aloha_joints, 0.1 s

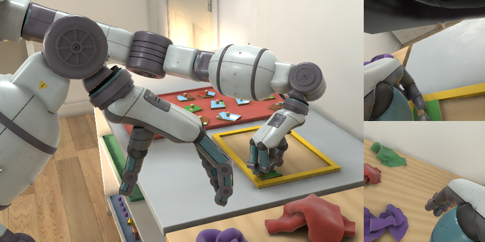R joints 63 54 -7 118 53 -98 27, 681 -397 263, 0 0 -100, 100 0 0, 119, tips 21 -14 152, 30 130 154, 6 130 155. L joints 97 13 -59 41 95 -101 -107, 843 77 15, -3 -4 -100, 66 75 -5, 1, tips 25 -42 133, 27 -69 135, 9 -56 78. Torso joints 410. Base. Camera 787 -1025 654, -13 90 -41, 99 12 -4
[1.684, 0.233, -1.031, 0.710, 1.650, -1.763, -1.862, 0.01, 0.025, -0.042, 0.133, 0.027, -0.069, 0.135, 0.009, -0.056, 0.078, 1.097, 0.937, -0.131, 2.068, 0.923, -1.708, 0.475, 1.00, 0.021, -0.014, 0.152, 0.030, 0.130, 0.154, 0.006, 0.130, 0.155, 0.410, 0.000, 0.000, 0.000]

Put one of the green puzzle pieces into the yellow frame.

[1.679, 0.232, -1.031, 0.712, 1.647, -1.758, -1.861, 0.00, 0.026, -0.046, 0.132, 0.028, -0.065, 0.134, 0.009, -0.056, 0.078, 1.097, 0.937, -0.131, 2.068, 0.923, -1.708, 0.475, 1.00, 0.021, -0.014, 0.152, 0.030, 0.130, 0.154, 0.006, 0.130, 0.155, 0.410, 0.000, 0.000, 0.000]
